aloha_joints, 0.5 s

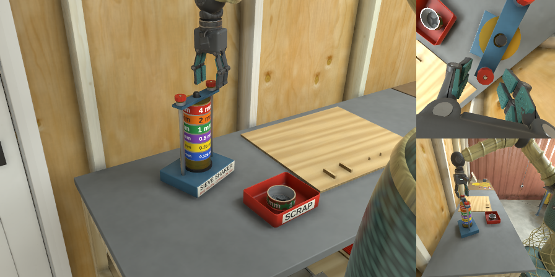R joints 132 3 22 69 -20 -67 79, 909 -86 306, 0 0 -100, 85 53 0, 60. Torso joints 639. Camera -89 432 718, 78 -40 -48, -46 -89 0
[2.308, 0.055, 0.385, 1.202, -0.348, -1.175, 1.375, 0.54, 0.639]

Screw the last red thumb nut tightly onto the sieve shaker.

[2.399, 0.072, 0.402, 1.212, -0.339, -1.259, 1.372, 0.54, 0.638]
